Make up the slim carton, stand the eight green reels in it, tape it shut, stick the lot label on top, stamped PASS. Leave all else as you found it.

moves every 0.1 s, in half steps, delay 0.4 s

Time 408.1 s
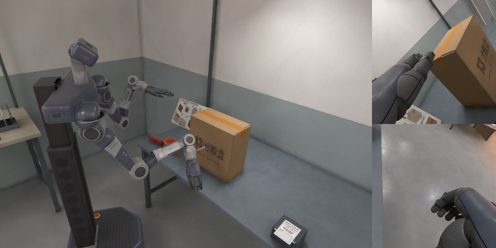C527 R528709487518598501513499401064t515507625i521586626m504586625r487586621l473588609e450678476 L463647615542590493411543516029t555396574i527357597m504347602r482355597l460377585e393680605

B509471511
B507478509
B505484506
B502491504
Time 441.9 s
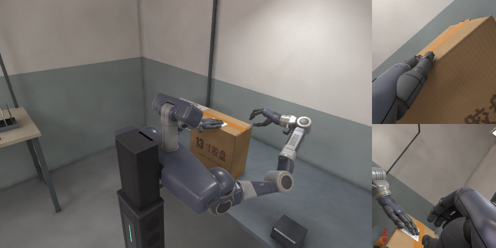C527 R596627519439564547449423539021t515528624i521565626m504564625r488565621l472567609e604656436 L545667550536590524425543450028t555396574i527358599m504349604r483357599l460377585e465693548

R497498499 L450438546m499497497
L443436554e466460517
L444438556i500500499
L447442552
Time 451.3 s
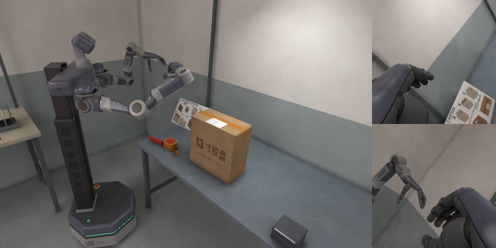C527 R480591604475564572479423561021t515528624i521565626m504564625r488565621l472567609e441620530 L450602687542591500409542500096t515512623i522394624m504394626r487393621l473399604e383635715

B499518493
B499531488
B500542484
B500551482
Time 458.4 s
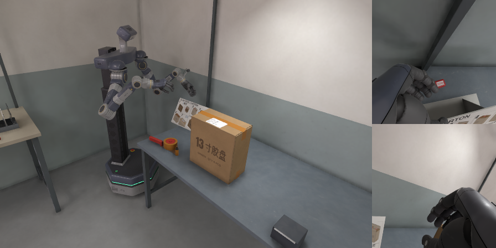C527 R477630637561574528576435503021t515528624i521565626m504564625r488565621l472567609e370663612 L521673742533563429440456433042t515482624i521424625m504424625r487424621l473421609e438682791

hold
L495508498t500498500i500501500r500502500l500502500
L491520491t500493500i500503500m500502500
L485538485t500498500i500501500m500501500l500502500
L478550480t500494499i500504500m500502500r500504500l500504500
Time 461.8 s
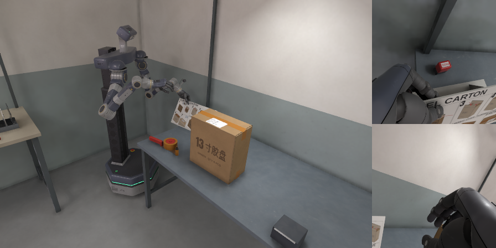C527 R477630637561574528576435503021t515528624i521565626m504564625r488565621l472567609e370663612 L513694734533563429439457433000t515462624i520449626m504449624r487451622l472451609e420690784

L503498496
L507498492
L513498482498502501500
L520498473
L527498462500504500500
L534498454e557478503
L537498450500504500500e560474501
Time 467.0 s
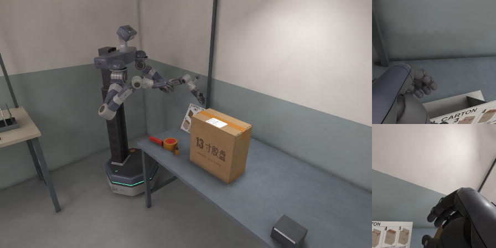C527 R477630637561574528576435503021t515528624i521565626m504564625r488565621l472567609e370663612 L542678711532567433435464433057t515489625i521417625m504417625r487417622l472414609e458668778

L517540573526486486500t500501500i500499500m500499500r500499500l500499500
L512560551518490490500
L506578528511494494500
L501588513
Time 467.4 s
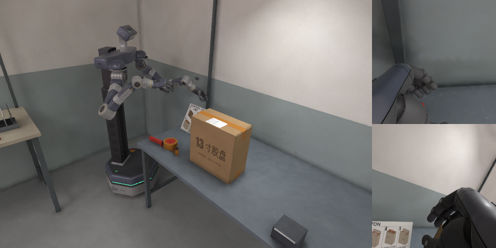C527 R477630638561574528576435503021t515528624i521565626m504564625r488565621l472567609e370663612 L547682729546575451439486422057t515489625i521417625m504417625r487416622l472414609e456671782

L497586504e483514498
L497566499
L499540503
L498518501
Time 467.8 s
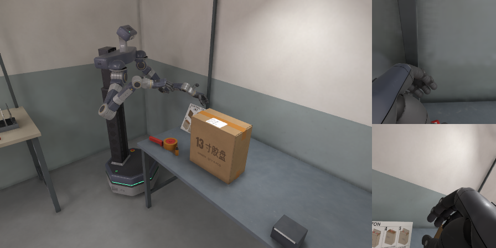C527 R477630638561574528576435503021t515528624i521565626m504564625r488565621l472567609e370663612 L551699739553577464444500417058t515490625i521416625m504416625r487416622l472413609e449676785

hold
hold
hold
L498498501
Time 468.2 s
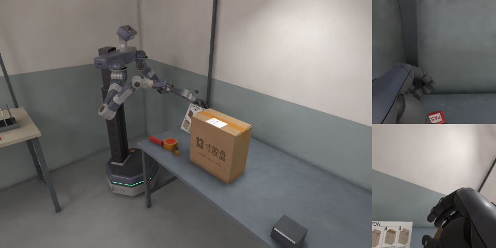C527 R477630638561574528576435503021t515528624i521565626m504564625r488565621l472567609e370663612 L550710739553576464444500417058t515490625i521416625m504416625r487416622l472413609e447677785

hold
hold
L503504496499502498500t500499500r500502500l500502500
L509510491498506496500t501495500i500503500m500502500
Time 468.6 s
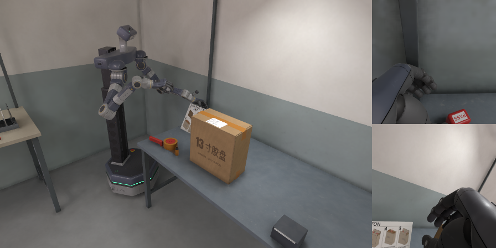C527 R477630638561574528576435503021t515528624i521565626m504564625r488565621l472567609e370663612 L550710738553576464444500417058t515490625i521416625m504416625r487416622l472413609e447677785

L519520480494512494500t501500500i501500500m500501500r500501500
L528528471492516490500t500496500i500503500m500502500r500502500l500502500
L529534470492518490500t500501500i500501500m500501500
L527536474492518490500t500495500i500503500l500501500
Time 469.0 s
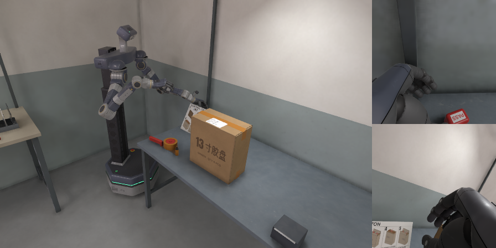C527 R477630637561574528576435503021t515528624i521565626m504564625r488565621l472567609e370663612 L552711737553576462442500418057t515489625i521417625m504416625r487417622l472415609e448677784

L517534481494512494500t500501500i500501500m500501500
L509532491496506497500
L503530496
L500528500499500498500t500496500i500504500m500504500r500504500l500505500
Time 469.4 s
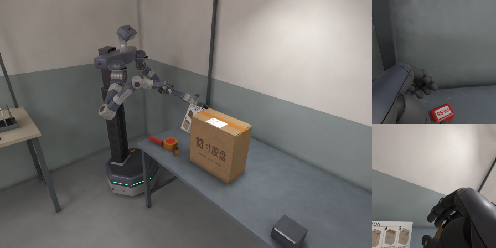C527 R477630637561574528576435503021t515528624i521565626m504564625r488565621l472567609e370663612 L558718730553570451432500426053t515487625i521419625m504418625r487419622l473417609e450676782

L498522501i500505500m500505500r500505500l500506500
L496514502i500505500m500505500r500505500l500506500
L497506504t500496500i500505500m500505500r500505500l500505500
Lt500496500i500505500m500505500r500505500l500506500
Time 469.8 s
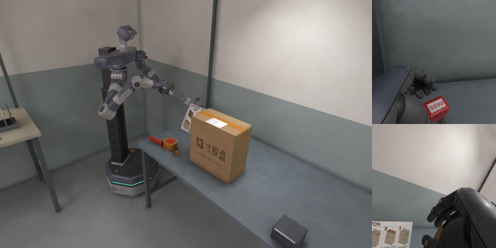C527 R477630637561574528576435503021t515528624i521565626m504564625r488565621l472567609e370663612 L559725729552568449430500428052t515487625i521420625m504419625r487420622l473418609e451676779

Lt500496500i500505500m500505500r500505500l500505500
Lt500495500i500505500m500505500r500505500l500505500
Lt500495500i500505500m500505500r500505500l500505500
Lt500495500i500505500m500505500r500505500l500505500
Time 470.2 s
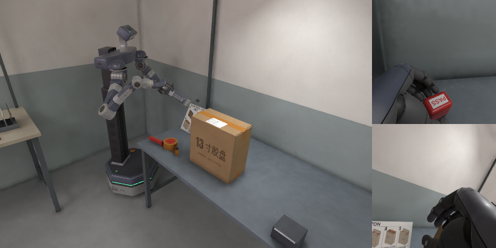C527 R477630637561574528576435503021t515528624i521565626m504564625r488565621l472567609e370663612 L559728729552568449430500428039t515481625i521427625m504426625r488426622l473426609e450676779

Lt500498500i500501500m500505500r500505500l500505500
Lt500500499m500505500r500505500l500505500
Lm500503500r500505500l500505500
Lt501486497i500508498m500502499r500504500l500503500
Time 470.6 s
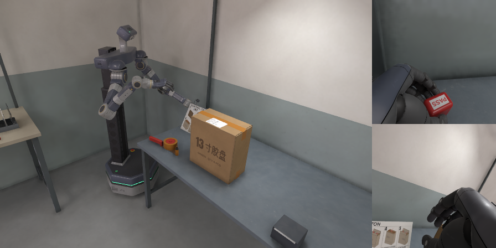C527 R477630637561574528576435503021t515528624i521565626m504564625r488565621l472567609e370663612 L559727729552568449430500428029t515477625i521432626m504432625r488433622l473432609e450676779

Lt502473493i500514496m500505497l500501500
Lt503466488i499517494m500507496r500505498
Lt502468489m501508497r501506498
Li499518495m501509497
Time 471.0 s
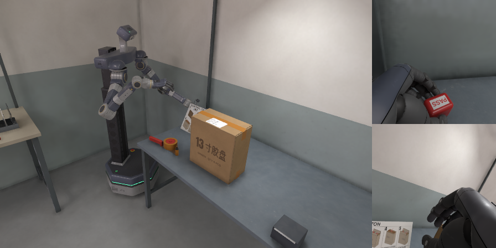C527 R477630637561574528576435503021t515528624i521565626m504564625r488565621l472567609e370663612 L559727729552568449430500428027t515477624i521433625m504435626r487438622l473438609e451676779

L498496501t502470489i500519494
L498488501
L498476501
L499456503e504496516
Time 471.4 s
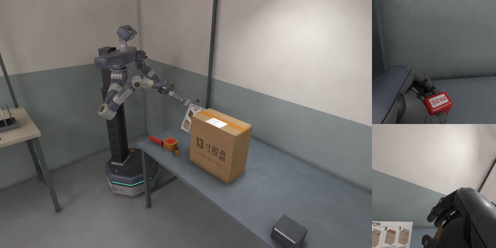C527 R477630637561574528576435503021t515528624i521565626m504564625r488565621l472567609e370663612 L559727729552568449430500428024t516474624i520433625m504435625r487438622l473438609e450676779

L497438504500502500500e505494522
L494420501500508500500e502494529
L491408500500516500500e501492536
L484396500500528500500e502488549
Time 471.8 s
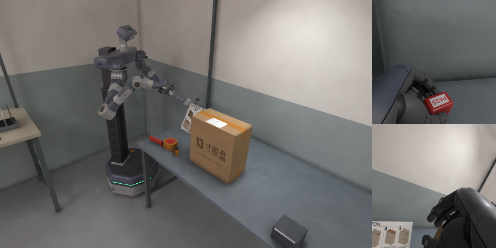C527 R477630637561574528576435503021t515528624i521565626m504564625r488565621l472567609e370663612 L559722729552568449430500428024t517474624i521433626m504435625r488438622l473438609e450676781

L478386498500538500500e507478558
L477382499500542500500e516464562
L477380499499542498500t500470489e523452563
L476380497500544500500
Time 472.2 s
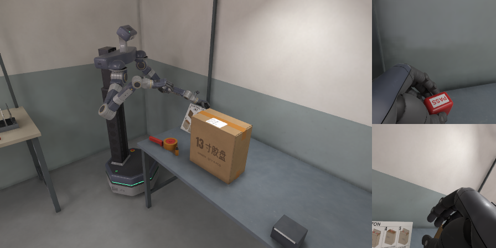C527 R477630637561574528576435503021t515528624i521565626m504564625r488565621l472567609e370663612 L558706729548568445424500434024t517474624i521433626m504435625r488438622l473438609e450675786

L476378497500544500500
L476376497498544501500
L476378497498544501500e534426529
L477376496500544500500e535424517
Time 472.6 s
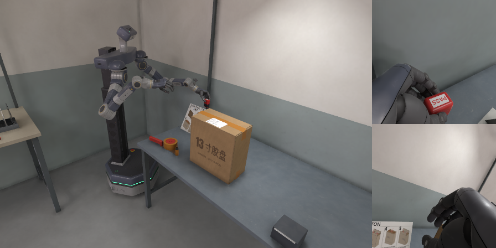C527 R477630638561574528576435503021t515528624i521565626m504564625r488565621l472567609e370663612 L551677727526569432407500464024t516474624i521433626m504435625r488438622l473438609e455665802

L477378495500544500500e536428503
L466390492497544499500e530440497
L453408489497542499500
L427440483498542501500
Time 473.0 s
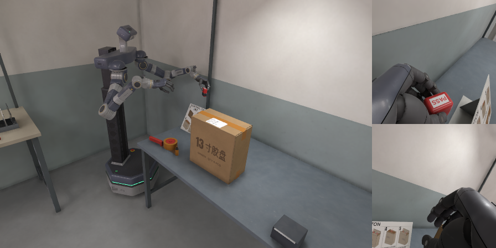C527 R477630638561574528576435503021t515528624i521565626m504564625r488565621l472567609e370663612 L545651727502569427400500497024t516474624i521433626m504435625r488438622l473438609e462649809

L403470478500544500500
L391488476500544500500e493514504
L386496476498542501500e491516505
L386500476498542501500e491520500
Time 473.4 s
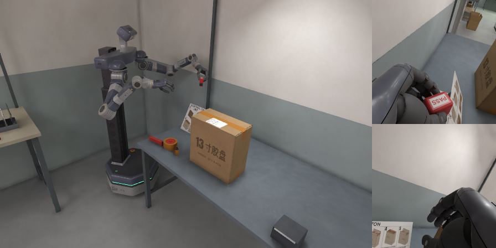C527 R477630638561574528576435503021t515528624i521565626m504564625r488565621l472567609e370663612 L534632724479568430404500529024t516474624i521433626m504435625r488438622l473438609e466640808

L396502477500538500500e496518493
L421502482500528500500e499512494
L449500490501518502500
R498498501 L475500496501510502500
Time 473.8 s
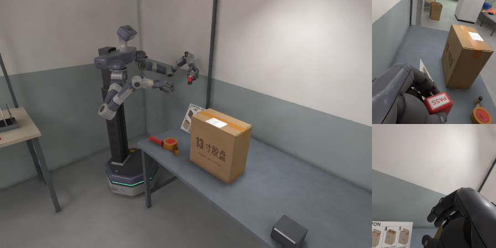C527 R477630638561574528576435503021t515528624i521565626m504564625r488565621l472567609e370663612 L509630719458568440419501558024t516474624i521433626m504435625r488438622l473438609e464643809

hold
hold
hold
hold
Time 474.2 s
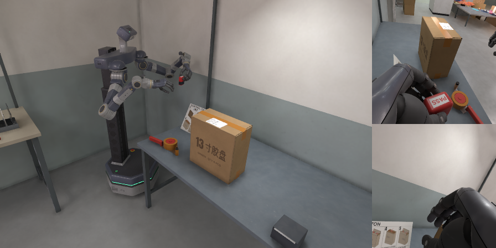C527 R477630638561574528576435503021t515528624i521565626m504564625r488565621l472567609e370663612 L496630716449568448429500570024t516474624i521433626m504435625r488438622l473438609e464645808

B498495499
B495486498
B491476497
B488466496
B485458495
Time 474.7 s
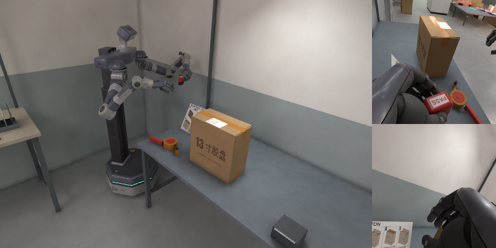C527 R477630637561574528576435503021t515528624i521565626m504564625r488565621l472567609e369663612 L496630716449568448429500570024t516474624i521433626m504435625r488438622l473438609e464645808

Lt499470489r500506497 B483451494
B480445493
B479441493
B478439493
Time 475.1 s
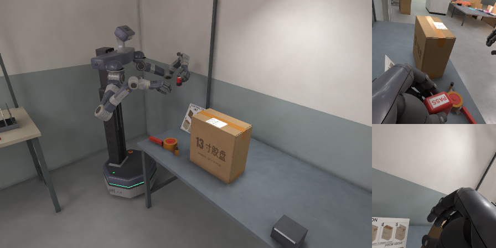C527 R469630626562574528576436502021t515528624i521565626m504564625r488565621l472567609e360663599 L489630705448568448429500571024t516474624i521433626m504435625r488438622l473438609e457645794

B478439492
B478439492
B478441493
B480444493
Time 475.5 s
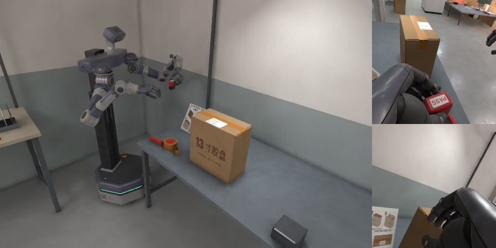C527 R455630605562574527576436501021t515528624i521565626m504564625r488565621l472567609e347663583 L477630683447568449431500572024t515474624i521433626m504435625r487438621l473438609e447645776

B482450494
B485457495
B487465496
B490474496
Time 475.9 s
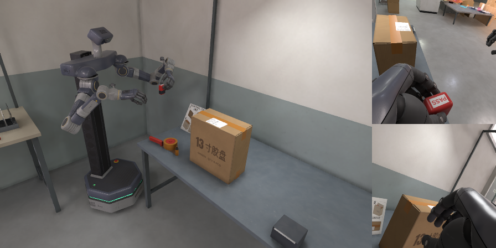C527 R436630579563574525576435499021t515528624i521565626m504564625r488565621l472567609e328663559 L460630656446568451432500574024t515474624i521433626m504435625r487438621l473438609e433645750

B494483497
hold
B503495500
B508490499
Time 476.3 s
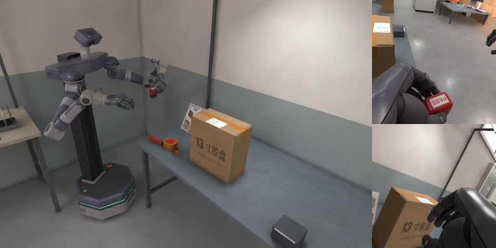C527 R421630558563574524576435497021t515528624i521565626m504564625r488565621l472567609e313663540 L446630636445568452434500575024t515474624i521433626m504435625r487438621l473438609e420645729

B515481498
L496498489500500500500 B521473497
B526465496
B530459495
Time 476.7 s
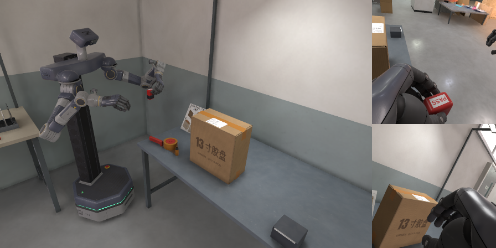C527 R419629556563574524576435497021t515528624i521565626m504564625r488565621l472567609e312663538 L445630633445568452434500575024t515474624i521433626m504435625r487438621l473438609e420645727

B534454494
B538451494
B540449494
B540448494
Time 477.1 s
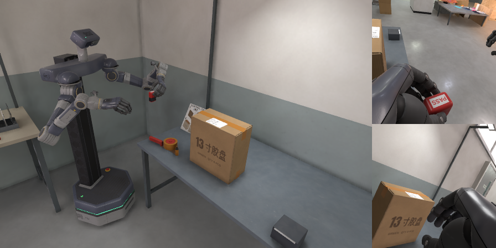C527 R425630539563574523576435496021t515528624i521565626m504564625r488565621l472567609e317663520 L451630616444568452435500576024t515474624i521433626m504435625r487438621l473438609e428645707

B540447494
B539449494
B536452494
B533456494
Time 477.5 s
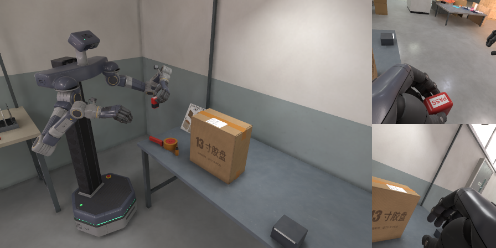C527 R431630515564574522576435495021t515528624i521565626m504564625r488565621l472567609e322663500 L458630591444568453436500577024t515474624i521433626m504435625r487438621l473438609e436645686

B530461495
B525467496
B520474497
B514482498
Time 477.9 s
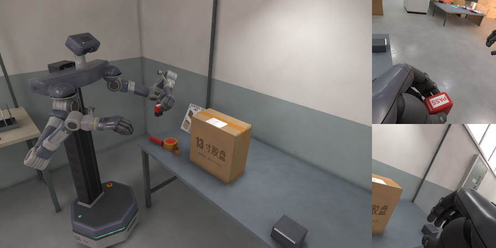C527 R438630485564574521576435493021t515528624i521565626m504564625r488565621l472567609e329663474 L467630561443568454437500578024t515474624i521433626m504435625r487438621l473438609e446645657

B508490499
B504497499
B509502499
B520504498
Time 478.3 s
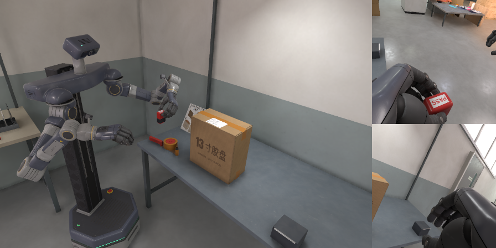C527 R443630465565574520576435492021t515528624i521565626m504564625r488565621l472567609e334663454 L472630540442568455439500579024t515474624i521433626m504435625r487438621l473438609e453645636

B533504497
B542505496
R509504495501500502500 B548506495
B550506494
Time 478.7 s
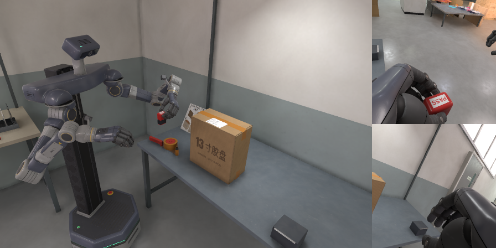C527 R444629464565573520576435493021t515528624i521565626m504564625r488565621l472567609e338663452 L474630539442568455439501579024t515474624i521433626m504435625r487438621l473438609e458645633

B550506494
R491496505 B547506495
B542506496
B534505496
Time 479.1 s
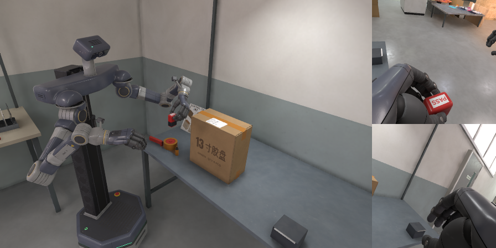C527 R463630457565574519576436491021t515528624i521565626m504564625r488565621l472567609e356663447 L494631532441568456440500580024t515474624i521433626m504435625r487438621l473438609e479645627

B524503497
B513501499
hold
hold
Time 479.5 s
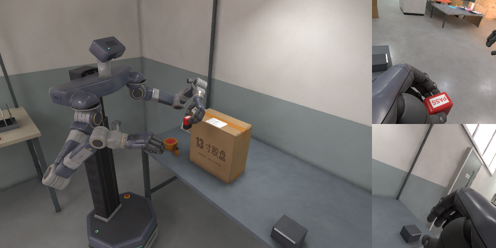C527 R481630451565574518576436490021t515528624i521565626m504564625r488565621l472567609e372663443 L513630525441568457441500581024t515474624i521433626m504435625r487438621l473438609e498645621

hold
hold
hold
hold
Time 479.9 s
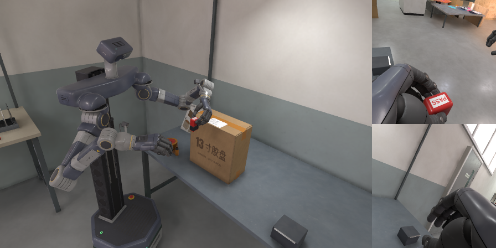C527 R485630449565574518576436490021t515528624i521565626m504564625r488565621l472567609e375663442 L518630523440568457441500581024t515474624i521433626m504435625r487438621l473438609e501645620

hold
hold
Lt500471490m500509496r501505498
hold
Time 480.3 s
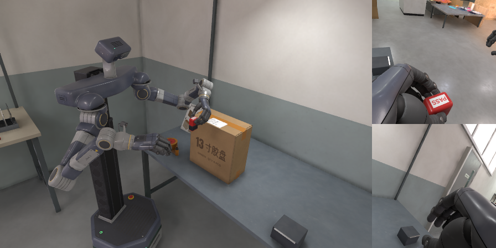C527 R485630449565574518576436490021t515528624i521565626m504564625r488565621l472567609e375663442 L517630523440568457441500581024t515474624i521433626m504435625r487438621l473438609e501645620

L506500506
L516500516
L533498532
L556498552
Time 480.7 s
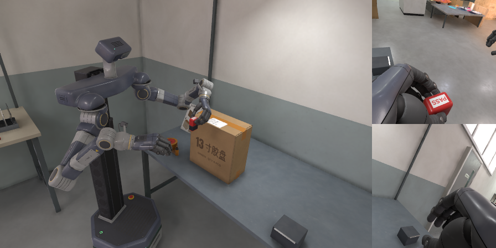C527 R485630449565574518576436490021t515528624i521565626m504564625r488565621l472567609e375663442 L517630524441568457441500581024t515474624i521433626m504435625r487438621l473438609e501645620

L571498566
L578498571e506474511
L583500573e509464509
L584500575
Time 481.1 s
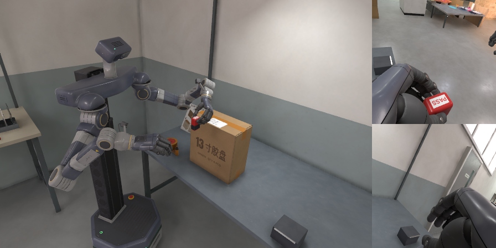C527 R485630449565574518576436490021t515528624i521565626m504564625r488565621l472567609e375663442 L523630528441568457441500581024t515474624i521434625m504435625r488438621l473438609e501644621

L581498572
L575498566
L560498556
L539498538
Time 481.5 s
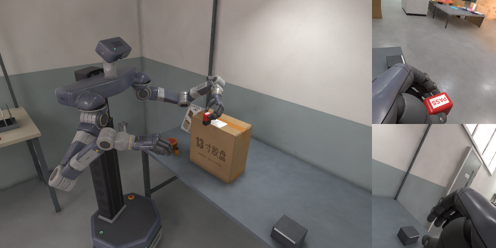C527 R485630449565574518576436490021t515528624i521565626m504564625r488565621l472567609e375663442 L541630544440568457441500581024t515474624i521434625m504435625r488438621l473438609e503638623

L521498521
hold
hold
L498500501
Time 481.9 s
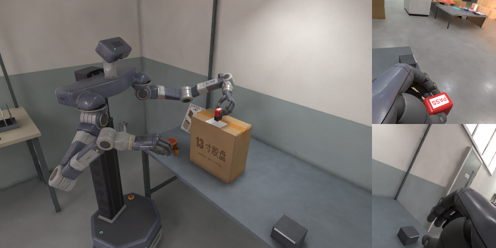C527 R485630449565574518576436490021t515528624i521565626m504564625r488565621l472567609e375663442 L557630557440568457441500581024t515474624i521434625m504435625r488438621l473438609e506628619

L498500501
hold
hold
hold
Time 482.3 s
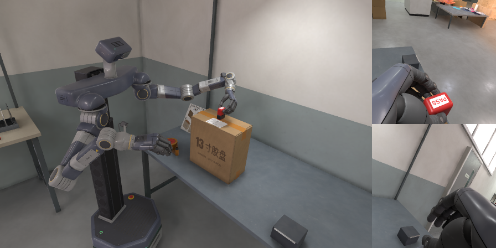C527 R485630449565574518576436490021t515528624i521565626m504564625r488565621l472567609e375663442 L559630558440568457441500581024t515474624i521434625m504435625r488438621l473438609e506627619

L496500500
hold
hold
hold
L498506501
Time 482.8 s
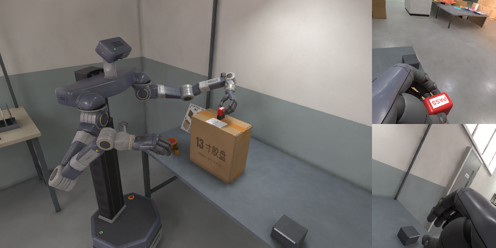C527 R485630449565574518576436490021t515528624i521565626m504564625r488565621l472567609e375663442 L559630558441568457441500581024t515474624i521434625m504435625r488438621l473438609e506627619

L498514501
L498526501
L496534502
L496532502e494516506
L496526500e496512505
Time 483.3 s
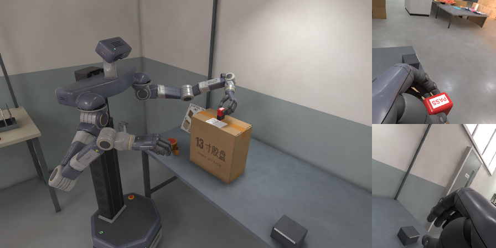C527 R485630449565574518576436490021t515528624i521565626m504564625r488565621l472567609e375663442 L559632558441568457441500581024t515474624i521434625m504435625r488438621l473438609e506628619

L497522499e498508501
L498520501e499508498
L497524499t501470489r500504499
L499530498
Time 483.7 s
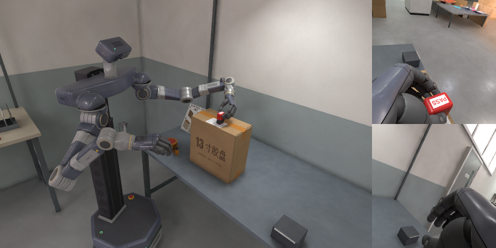C527 R485630449565574518576436490021t515528624i521565626m504564625r488565621l472567609e375663442 L559639558440568457441500581024t515474624i521434625m504435625r488438621l473438609e505632620

L499532498t502468488i499517495m500507498r500503499
L497532499
hold
hold
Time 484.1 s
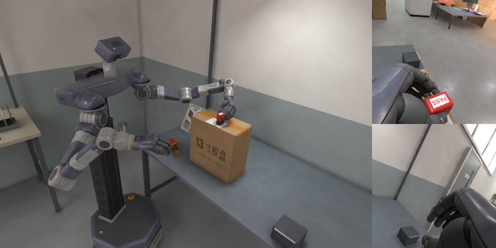C527 R484629449565574518576436490021t515528624i521565626m504564625r488565621l472567609e375663442 L558640559441568456441502581024t517474624i522434625m504436625r488438621l473438609e505633620

hold
hold
hold
L496520497
